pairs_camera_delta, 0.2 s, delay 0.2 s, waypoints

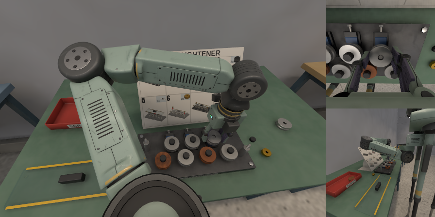R 181 100 482, 0 66 75, 99 -9 8, 53. Base. Head -7 49. Camera 496, 0 -66 -75

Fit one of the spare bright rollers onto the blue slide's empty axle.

position x=+0 y=+7 z=+8 rotation rx=+0.1 ry=+0.6 rz=+0.7 grip=-11 | base forward=+0 left=+0 turn_left=+0.0
